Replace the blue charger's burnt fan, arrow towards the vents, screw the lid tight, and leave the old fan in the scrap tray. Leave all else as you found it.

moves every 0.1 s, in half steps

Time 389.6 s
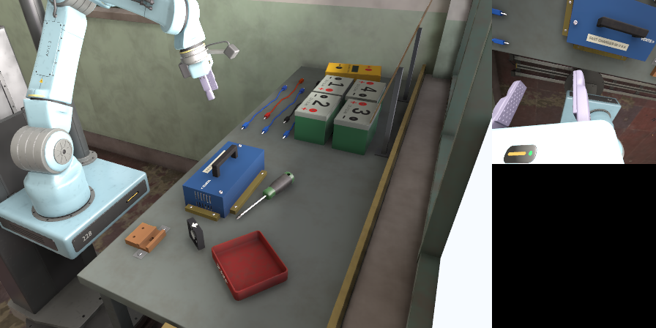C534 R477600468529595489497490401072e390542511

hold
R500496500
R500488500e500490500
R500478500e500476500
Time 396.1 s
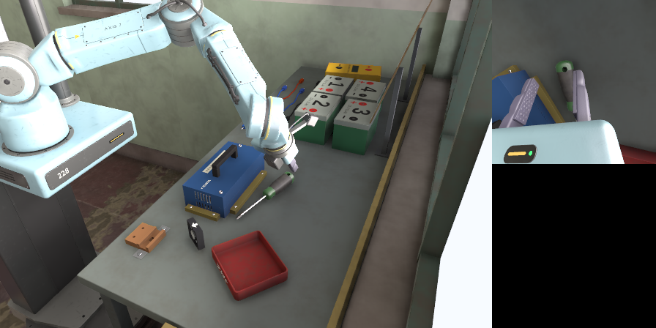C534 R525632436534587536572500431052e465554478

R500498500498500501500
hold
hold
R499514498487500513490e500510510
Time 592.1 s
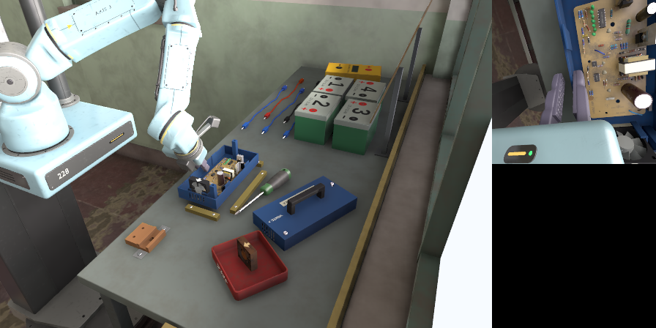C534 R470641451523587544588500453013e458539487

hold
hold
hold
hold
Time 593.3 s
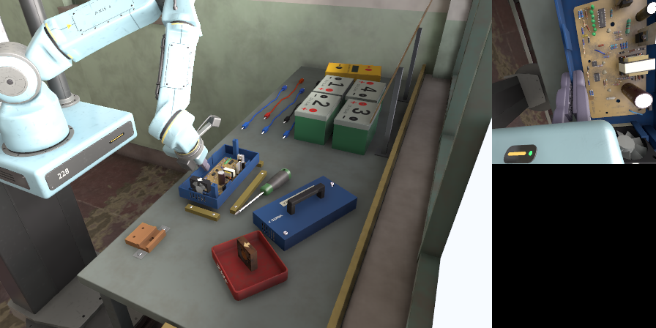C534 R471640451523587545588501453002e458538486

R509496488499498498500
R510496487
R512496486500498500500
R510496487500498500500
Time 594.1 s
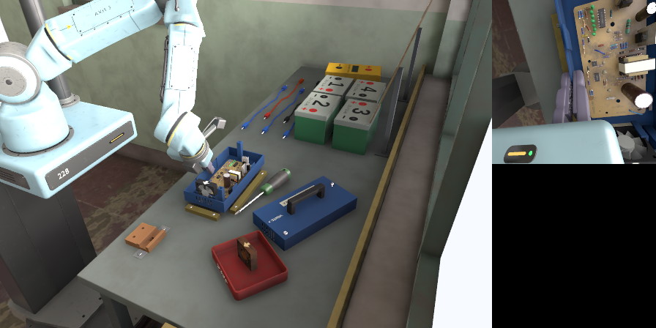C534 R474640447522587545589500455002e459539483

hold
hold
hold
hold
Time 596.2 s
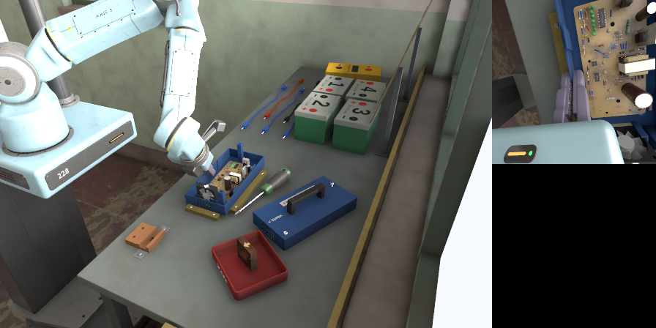C534 R474642447524585547589500455002e460540482

R500510500
R500510500
R500510500
hold
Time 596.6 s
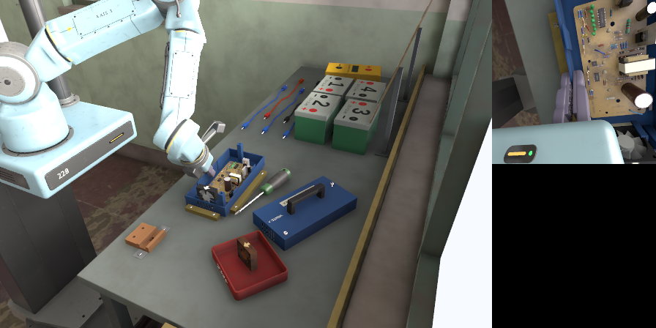C534 R474642447524585548589500455002e460541481

hold
hold
R500502500
R500498500
R499496498
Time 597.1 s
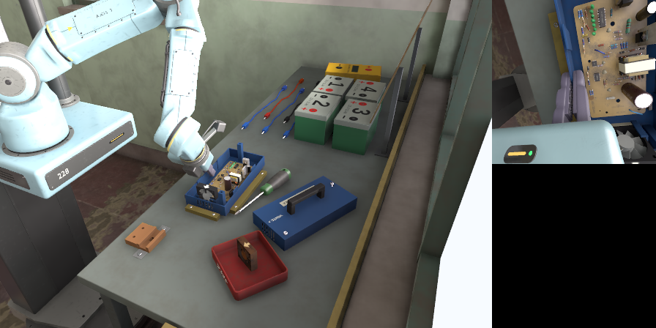C534 R474641447523586546589500455002e460541482

R499496498
hold
R499498498
R500502497
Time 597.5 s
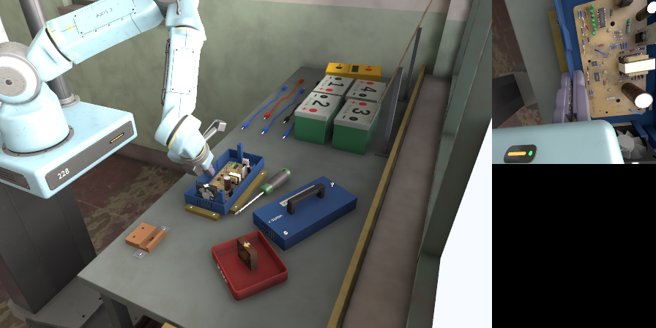C534 R474641446522587545589500455002e459541483

R500504497
R500504500
R501504502
R500504500
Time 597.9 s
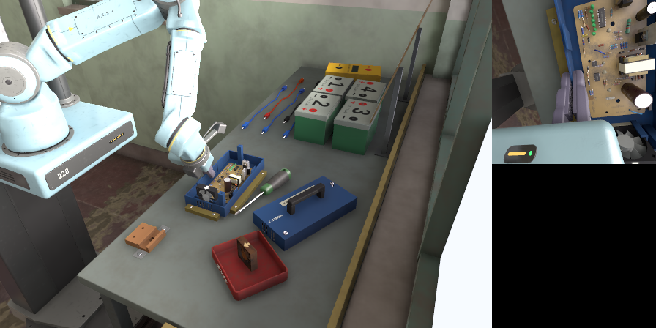C534 R474643446522587545589500455002e460542483

R500502500
R500500500
R500500500
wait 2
R500500500500500500510
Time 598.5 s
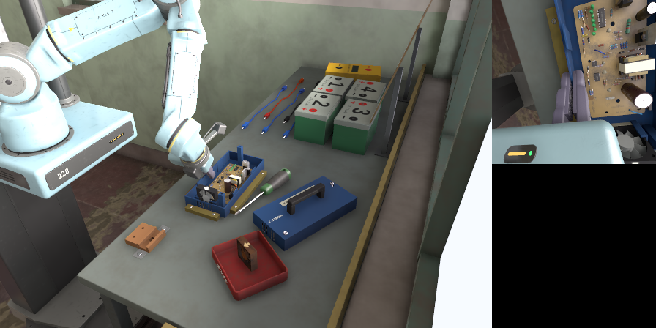C534 R474643447522587545589500455002e460542483

R500500500500500500507
hold
hold
R502492499
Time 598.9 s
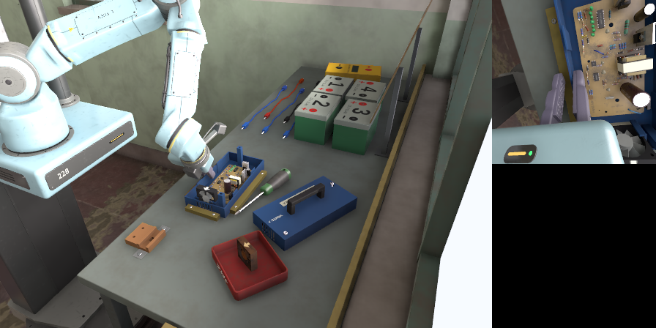C534 R474643446522587545589500455013e460542483

R502476499502500499500
R502452499505500496500e486452483
R503426500511500494500e479432476
R506410498515500493521e473430478
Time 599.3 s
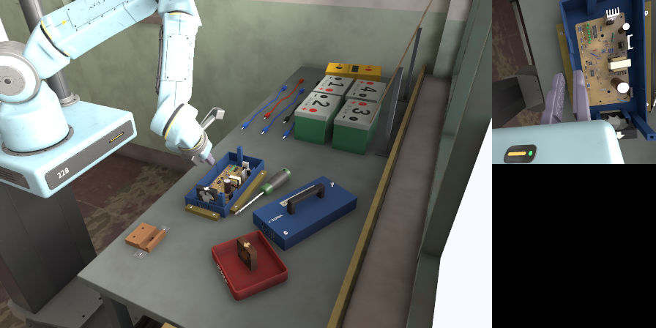C534 R475630446525583550589500455013e457532480

R514404492517500492500
R529404482517500492500
R548406473518500491500e478452462
R549420472517500492500e489474470
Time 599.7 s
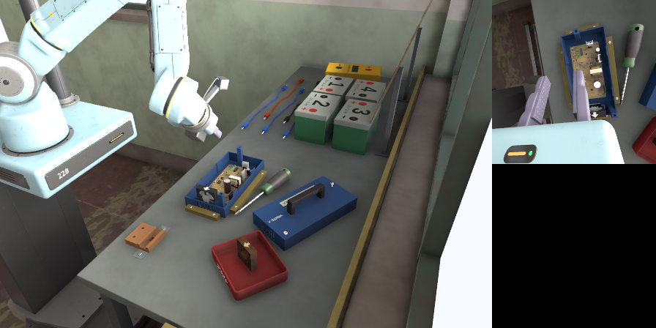C534 R482609442530574560589500455034e451519473

R540440477512500493500
R526462485
R511484494503500498500
hold
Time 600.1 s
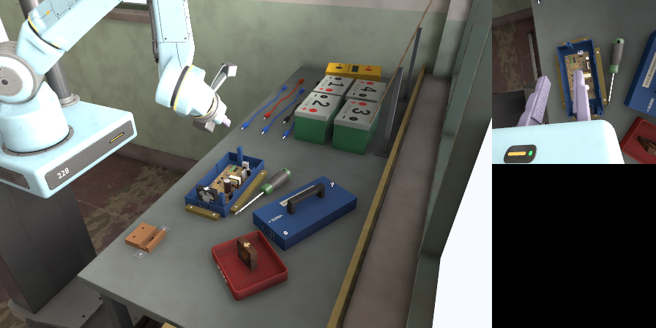C534 R487602439532571563589500455034e450516469

hold
R523506484500510500500
R549508469500520500500
R573512454500530500500
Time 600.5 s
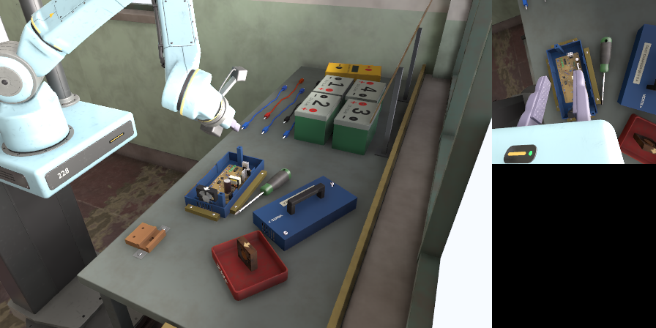C534 R494604435538571560584500446034e452520469

R585512444500538500500
R593514438500540500500
R596514435500542500500e534570494
R596514435499542498500
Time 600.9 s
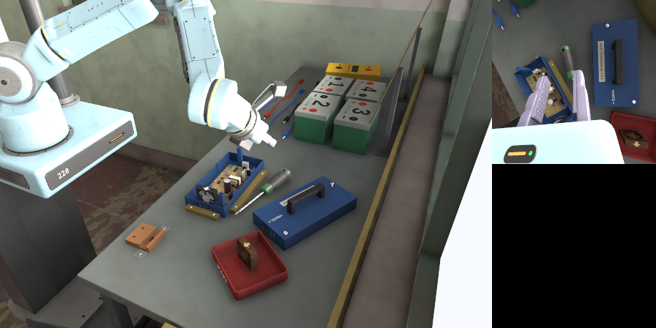C534 R515606421553571546564501424034e460534468

R593514438499540498500
R573512451499534498500
R551506465499524498500
R528502484500514497500
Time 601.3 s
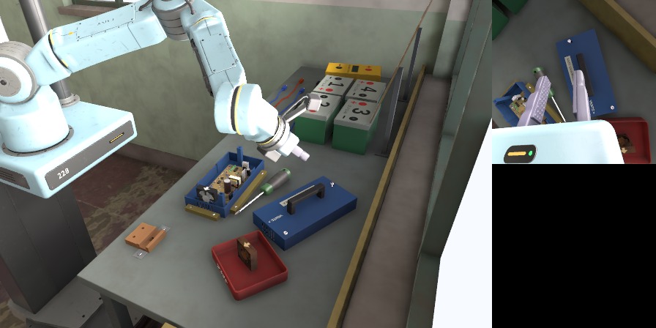C534 R528608412562571534548500412034e465547467

R511502494
R502500499500500500500
hold
R500500500
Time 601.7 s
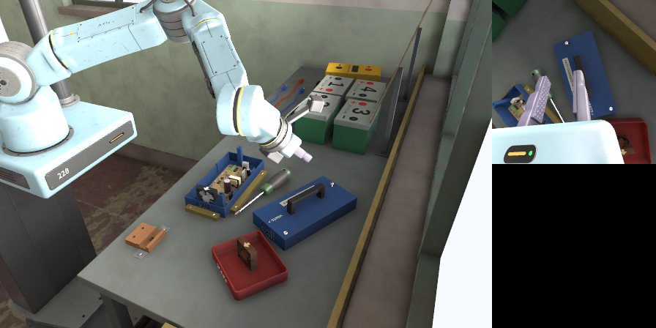C534 R529609411563571533546500411034e465548466

R501502502
R511520504500496500500
R522540506500492500500
R531556507500488500500e508526468
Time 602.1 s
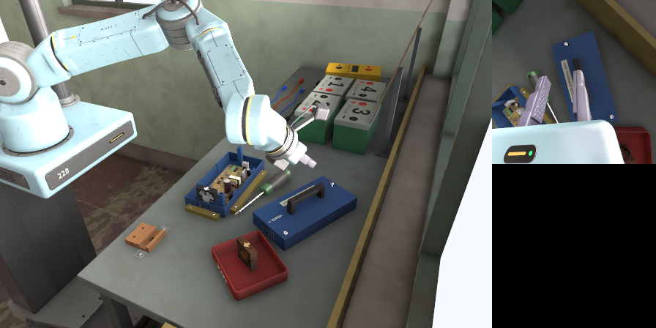C534 R533615413561571535550500413034e466552465

R533560507500486500500e507524459
R533560507500486500500
R532560508500488500500
R519550505499492498500
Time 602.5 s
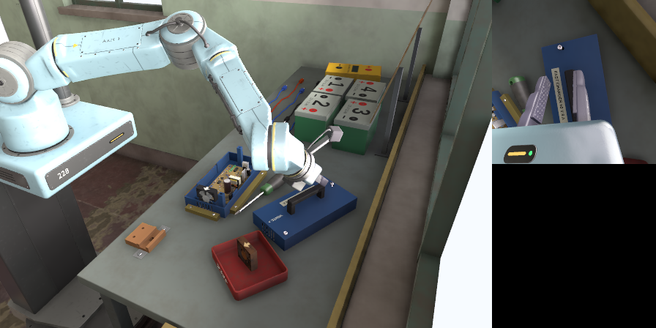C534 R540628414557571541558500419034e468560457

R507542502
R500528503
R498522504
R500510503
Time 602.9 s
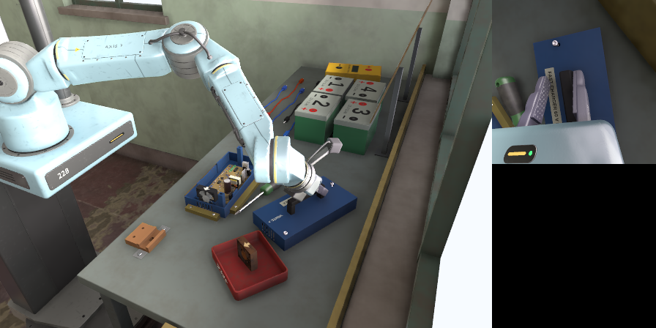C534 R540634415557571541559500419034e469565457

R500504500
hold
hold
R500500500500500500466
hold
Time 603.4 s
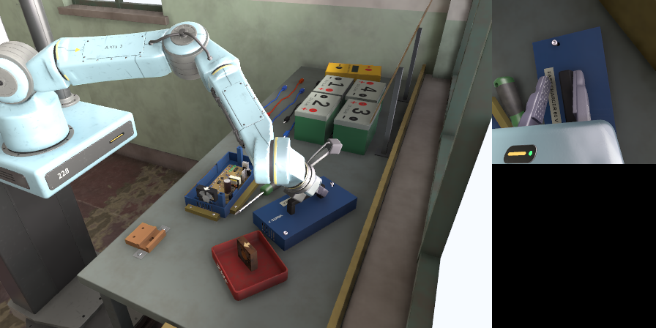C534 R540634415557571541559500419029e469566457

hold
hold
hold
hold
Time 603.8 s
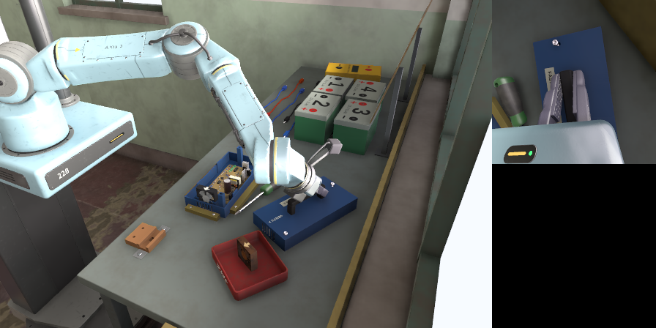C534 R540634415557571541559500419015e469566457

R500498500
R500486500
R500470500
R500450500
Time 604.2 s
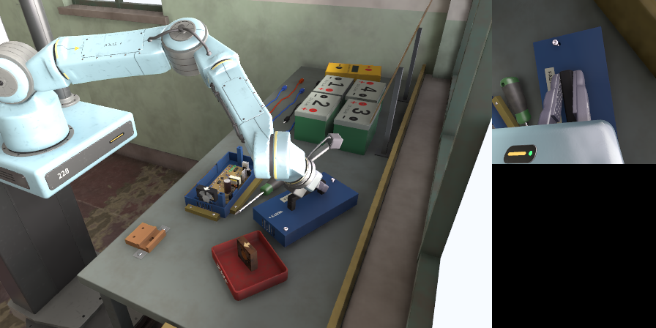C534 R540630415557571541559500419014e468564457

R500436500
R497428502
R489432509501496502500
R462454527501490502500
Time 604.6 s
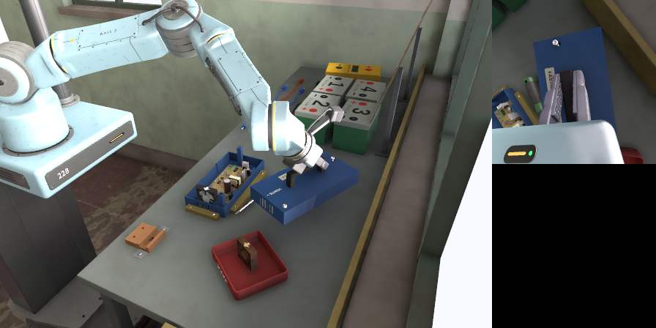C534 R539616416557571542559500420014e467554459

R432482546500484500500
R414496559500478500500e482440539
R408502564500476500500e480440533
R407506562500474500500e478444530
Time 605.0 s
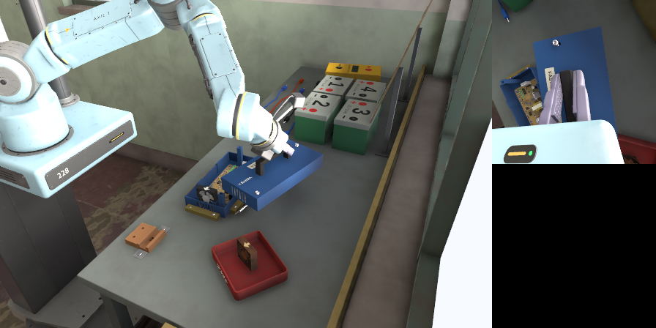C534 R522614427551571549570499429014e463541467

R406506565501474502500e478450527
R408504564501476502500e477452526
R408504564500476503500e476452524
R407504562498476501500e473454521
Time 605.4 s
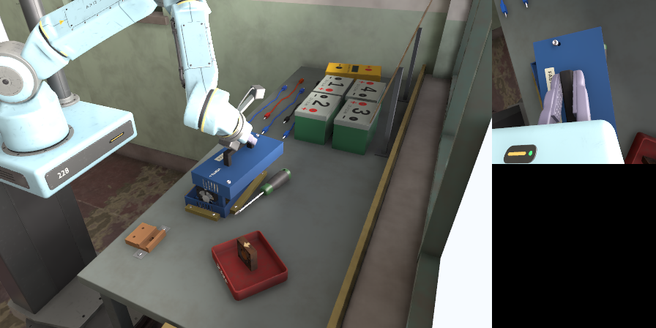C534 R499615442539571559583500444014e458531473

R408504561500476500500e478468530
R427504549501480502500e487490533
R449504535501486502500
R474502518500492500500
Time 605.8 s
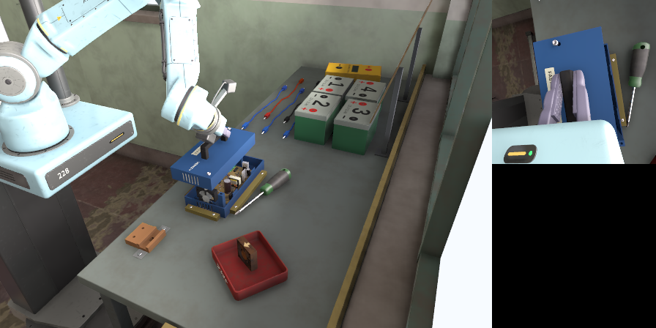C534 R485616452532570563589500455014e454526479

hold
hold
hold
R509502493
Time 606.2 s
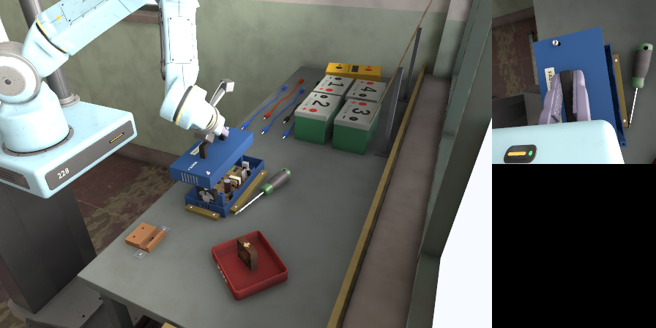C534 R485616452531570564590500456014e454526479

R522502486
R528502484
R525502486
R517506492
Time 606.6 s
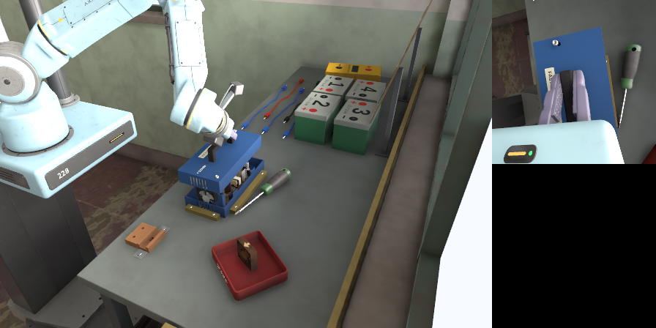C534 R490617449531570564590500456014e456528477

R511510494
R505516496
R502522499
R500524500
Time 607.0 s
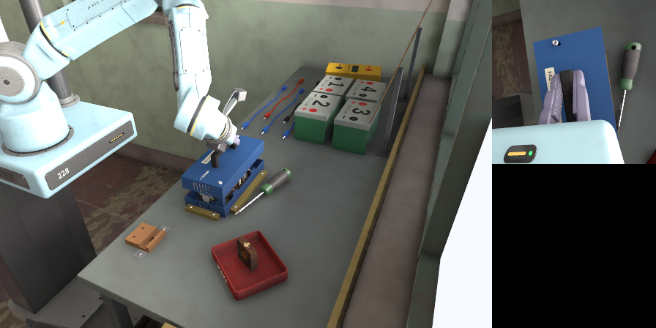C534 R491621448531570564590500456014e458532476

R500524500
R500520500
R500514500
R500506500
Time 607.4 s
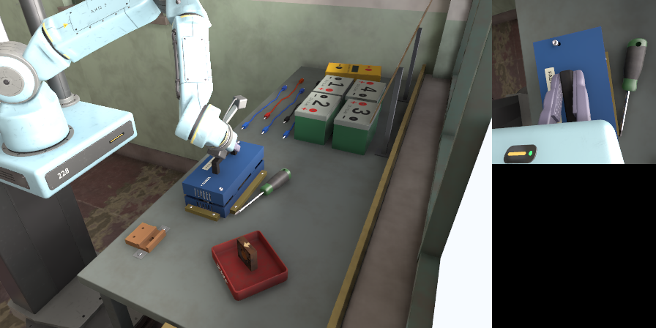C534 R491625448531570564590500456014e459535476

hold
hold
hold
hold
